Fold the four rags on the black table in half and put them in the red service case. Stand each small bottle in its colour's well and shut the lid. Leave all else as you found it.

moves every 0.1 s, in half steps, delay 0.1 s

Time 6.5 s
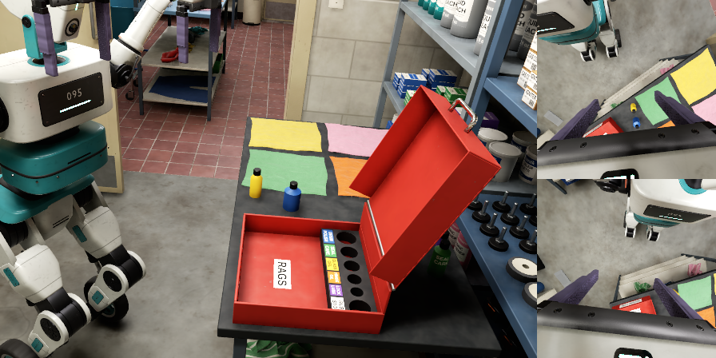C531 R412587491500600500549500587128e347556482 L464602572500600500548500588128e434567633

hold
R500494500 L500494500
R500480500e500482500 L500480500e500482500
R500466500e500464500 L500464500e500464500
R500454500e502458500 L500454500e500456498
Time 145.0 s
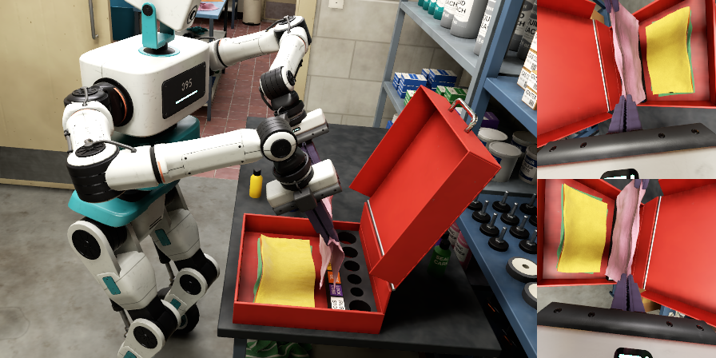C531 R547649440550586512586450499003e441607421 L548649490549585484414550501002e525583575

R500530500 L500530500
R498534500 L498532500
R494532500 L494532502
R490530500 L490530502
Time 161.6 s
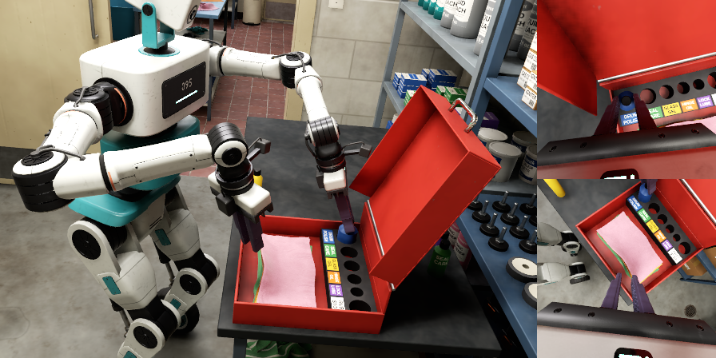C531 R508660448522595521569500428023e421611417 L569678495538592496489500401032e530605571

hold
hold
R498500510500502500516 L496488502
R495498522500504500500 L490472502
R493496534500506500500 L482456501
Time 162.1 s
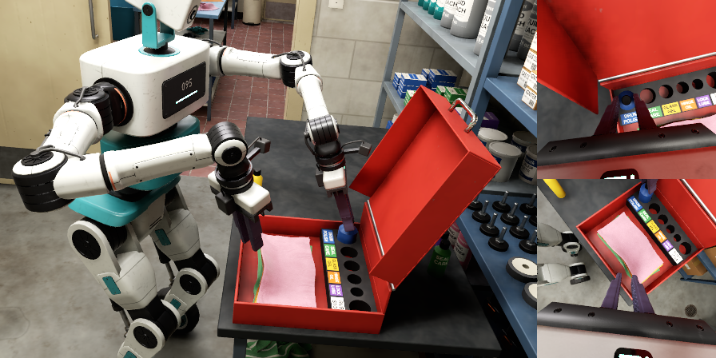C531 R508660449523595521568500427023e421610417 L569676495538592496489500401032e530604571

R492498544500508500500 L476446503
R494498554500510500500 L464442510500502500500
R493498562500512500500e514488503 L453444516500504498500
R495498566500512500500 L443452524500508498500
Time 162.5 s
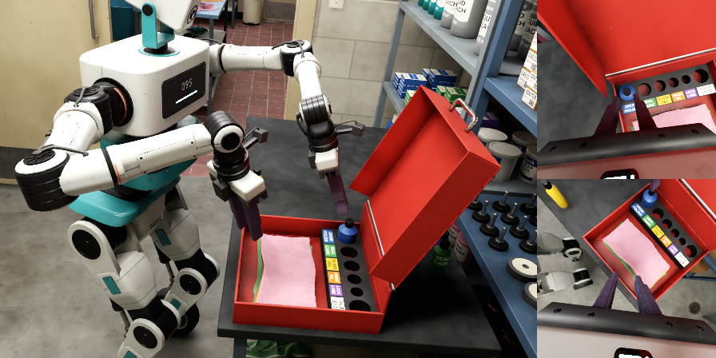C531 R506660460524595519563500423039e422610417 L562664497539592495488500401032e530598574

R497500566500510500500 L435462529500510498500
R501500566502508498500 L440468538500510496500
R501500566502510498500 L454474548500508496500
R499502566502510500500 L473484563500508496500
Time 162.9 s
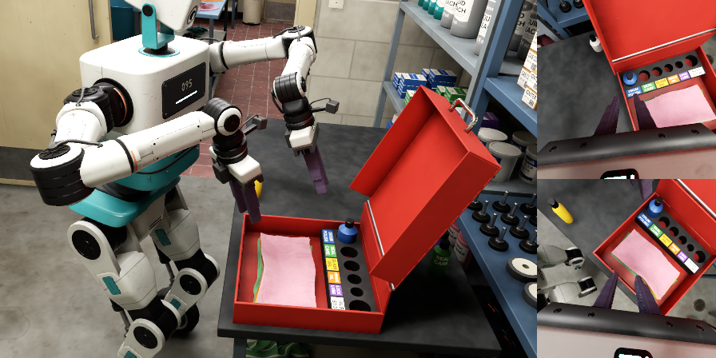C531 R506660474526595517557499418039e428608418 L549656504542591492481500402032e531590582

R501502566502510500500 L491494576500510496500e511484581
R501500566500510498500 L499498584500510496500
R499500566500508498500 L501498584498508496500
R499500566502508500500 L501498584500508496500
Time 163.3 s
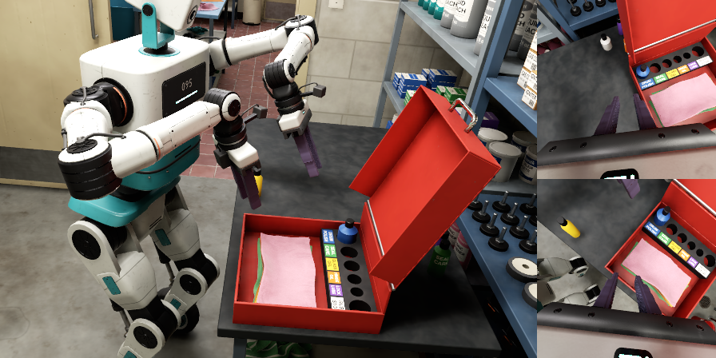C531 R506660489528595515550499414039e438606421 L546654521544589488474500403032e533587600

R501500564502510500500e555484526 L501498584500508496500
R501502564500510498500e555478530 L501498584500508496500
R499502566500510498500 L501498584500508496500
R499500566502510500500 L503498582500508496500
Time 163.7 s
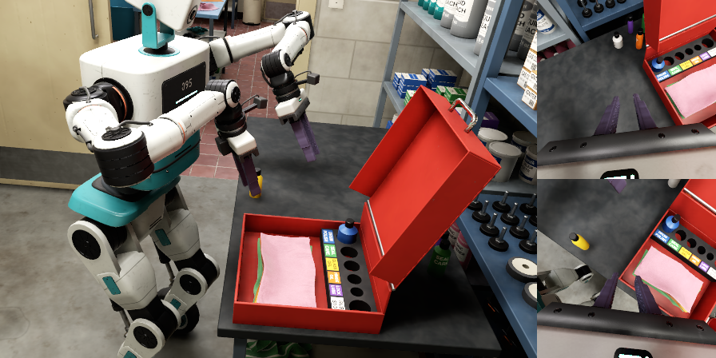C531 R506660504530594514544499410039e450602427 L546654540547587484467500405032e532588621

R499500566502510500500 L507498580500508496500
R501500564500510498500 L513500583500508496500e458528602
R501500564500510498500 L517500583498508496500e446532602
R499502566502508500500 L519500581498508498500e438540598
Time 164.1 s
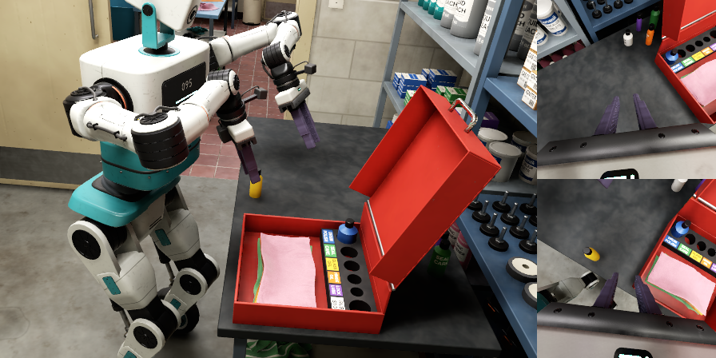C531 R506660519532594511536499407039e464598437 L548653558548585479461500408032e525594644

R499506564502508500500 L519502581500508498500e432548589
R499512564500508500500 L519502581500508496500e425550581
R499516564500508500500 L519500583498508496500
R501516562500506498500 L519500583498508496500
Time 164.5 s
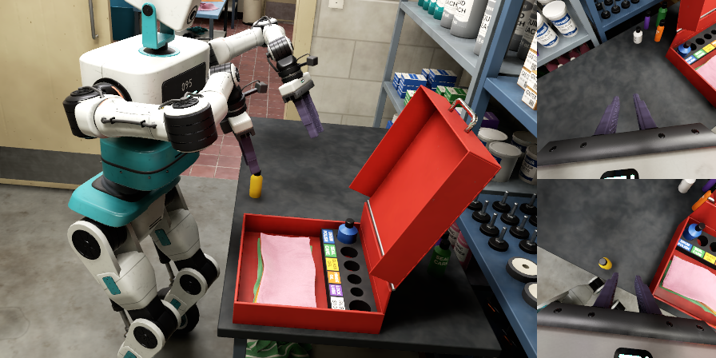C531 R505662533532594510530499405039e475596450 L552654576549583475455500411032e509604665

R502516560502506498500 L521502581500506496500
R500516556502506500500 L519502571500506496500
R498516548500504500500 L515500563500506498500
R499512536500504500500 L510500548500504498500
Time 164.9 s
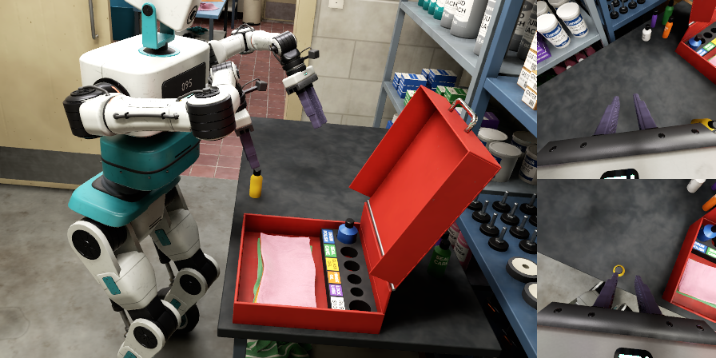C531 R506666546533594508526499403039e483596464 L556654593550582471450500413032e491616676

R501506526 L507500532500504498500
R500502512 L503500514
R500502502 L502500504
hold
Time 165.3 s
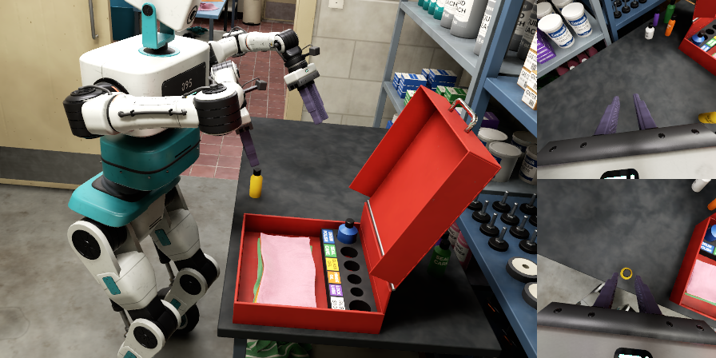C531 R506667551533594508524499403039e485597471 L558654599550581470448500415032e483620679

R500500500
hold
R502504500
R504510500
R506518502
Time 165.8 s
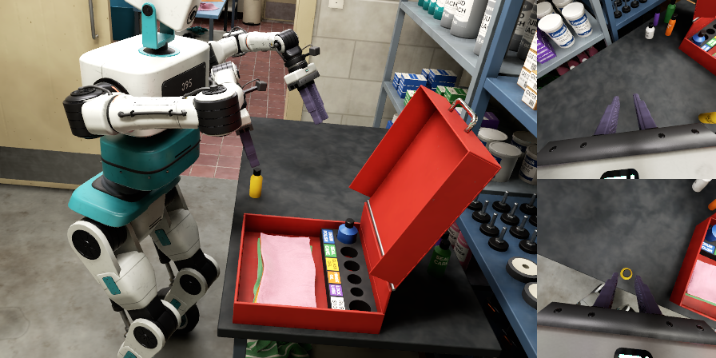C531 R506668551533594508524500403039e485597470 L558654599550581470448500414032e483620679

R508524502
R510524502
R508524502
R508524502
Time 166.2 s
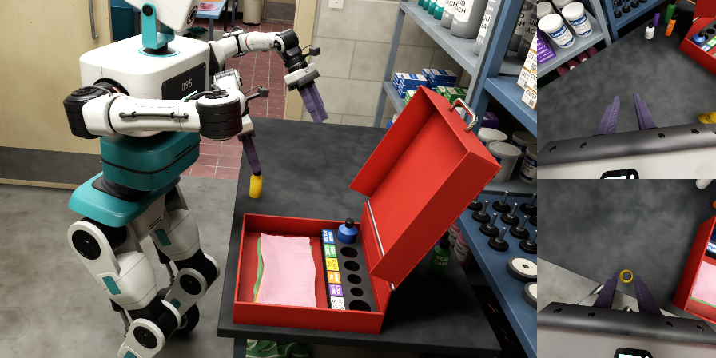C531 R508673551533594508524499403039e486600471 L558654599550581470448500414032e483620679

R508522502
R508518500
R506514500
hold
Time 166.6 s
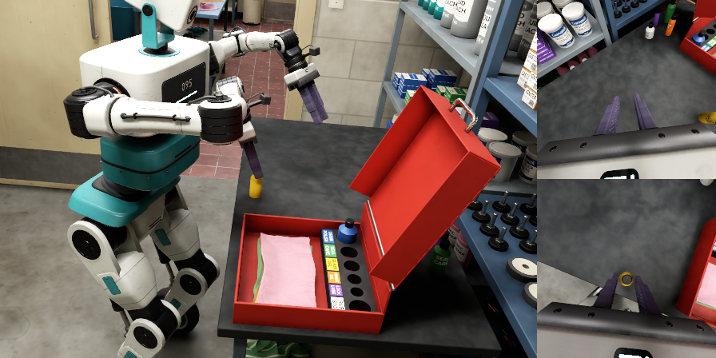C531 R509677551533594508524500403039e487602472 L558654599550581470448500414032e483620679

hold
hold
R500500500500500500494
hold
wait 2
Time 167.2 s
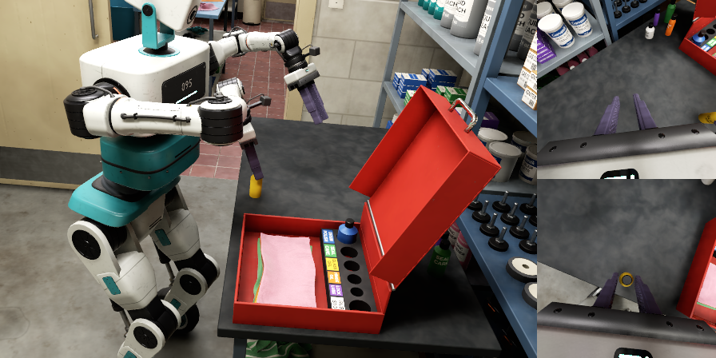C531 R509678552533594508524500403039e487603472 L558654599550581470448500414032e483620679

R500500500500500500494
R500500500500500500494
R500500500500500500494
R500500500500500500494
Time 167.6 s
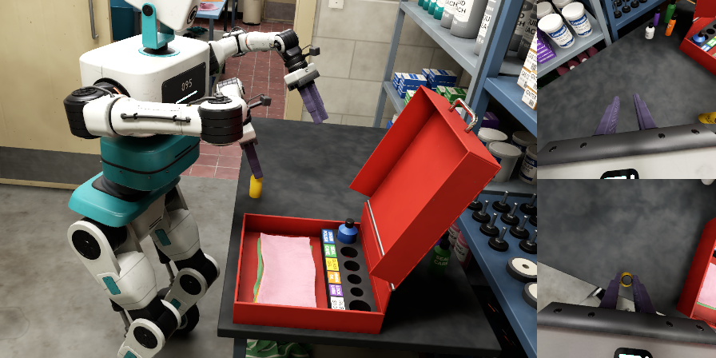C531 R509678552533594508524500403023e487603472 L558654599550581470448500414032e483620679

R500500500500500500494
hold
hold
R500500500500500500494
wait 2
R500490500
R500478500
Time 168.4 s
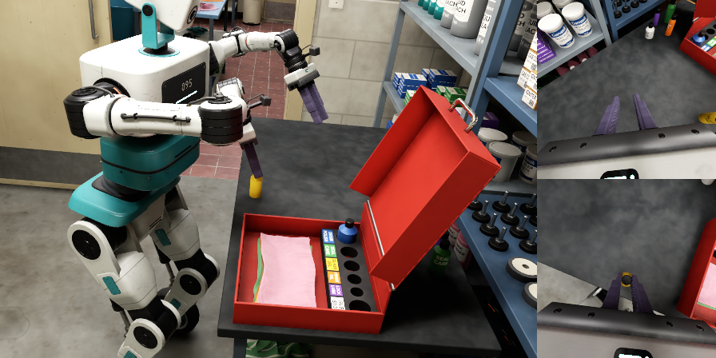C531 R509678552533594508524500403021e487603472 L558654599550581470448500414032e483620679

R500464500
R502452498
R506452488500502500500
R513458477
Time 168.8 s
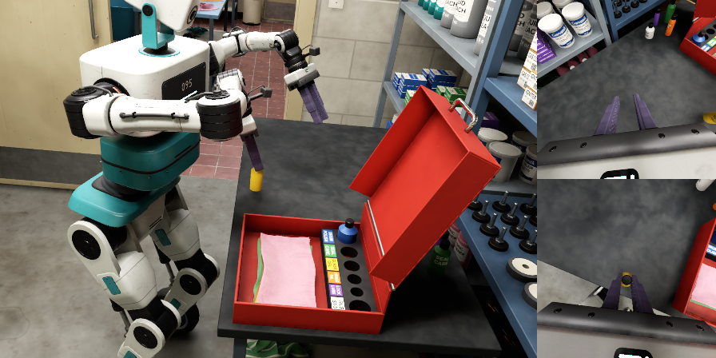C531 R510671551533594508524500403021e486599471 L558654599550581470448500414032e483620679

R522468459500502500500
R528480447e478488451
R530486443500502500500
R530486441500504500500
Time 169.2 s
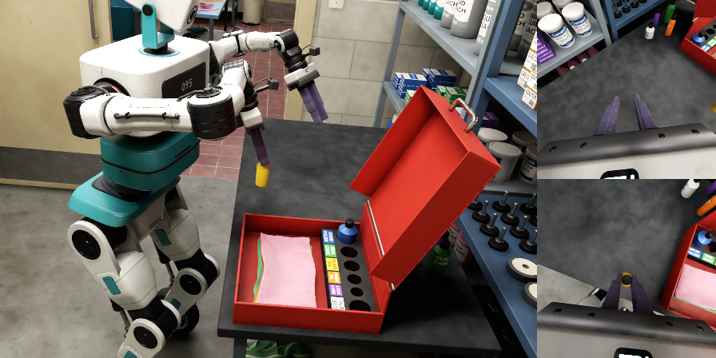C531 R514663543533594508523500403021e482596463 L558654599550581470448500414032e483620679

R530486441
R530486441498504500500
R530486441
R530488441498502498500
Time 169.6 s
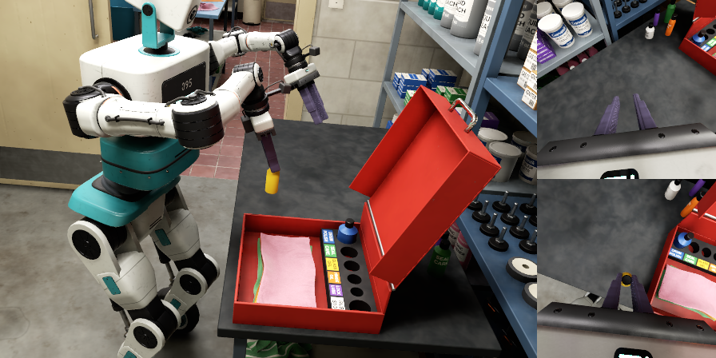C531 R521660530533594507520500402021e477596453 L558654599550581470448500414032e483620679

R531490439500504498500
R529494439500506500500
R529498439500506500500
R529500439500506500500
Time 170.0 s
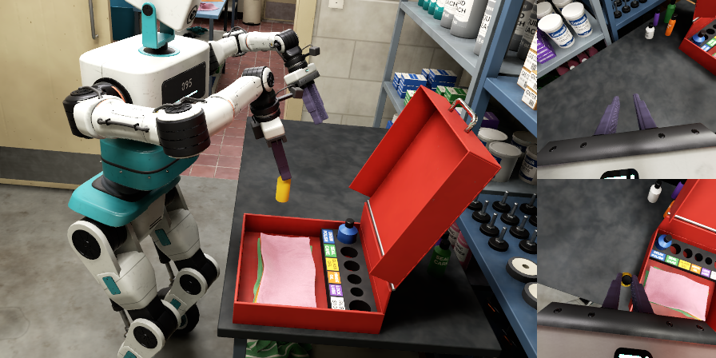C531 R527658517534594506518500402021e472597445 L558654599550581470448500414032e483620679

R527500437500506500500
R527498437498506500500
R529498437498506500500
R529500439500506500500
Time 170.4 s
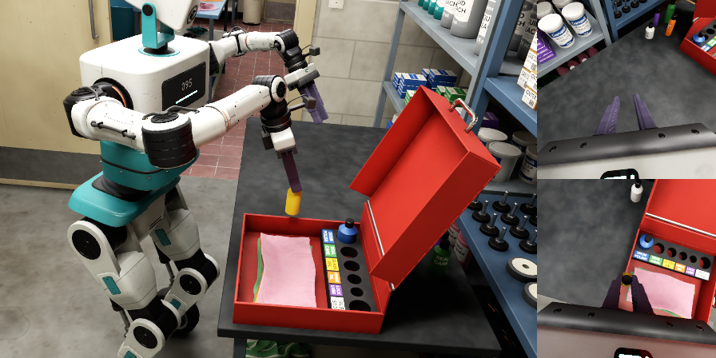C531 R534658503534594504513500401021e467599439 L558654599550581470448500414032e483620679

R527500439500506498500
R527500439500506498500
R530500441500506500500
R536502443500506500500
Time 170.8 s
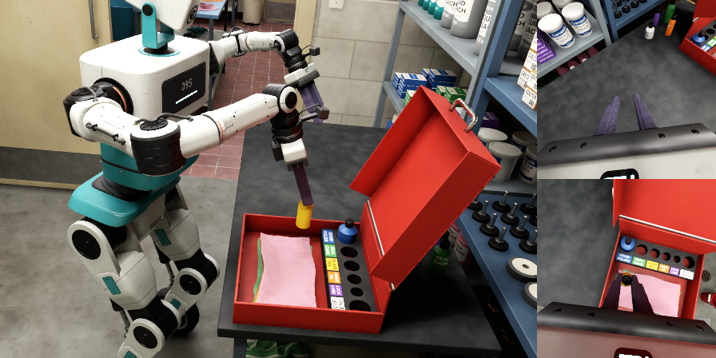C531 R540658489534594503509500400021e463601435 L558654599550581470448500414032e483620679

R544504454498506500500
R552506460498506500500
R558508464500506498500
R557510466500508498500
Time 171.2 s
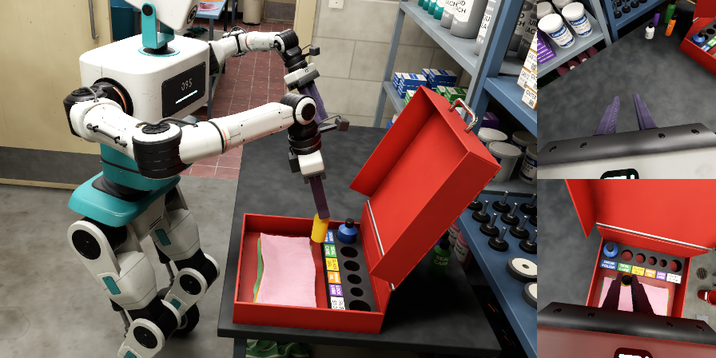C531 R550659478534594501504500400021e464603436 L558654599550581470448500414032e483620679

R557510466498508498500
R555510468498506498500
R547516476500504498500
R537522484
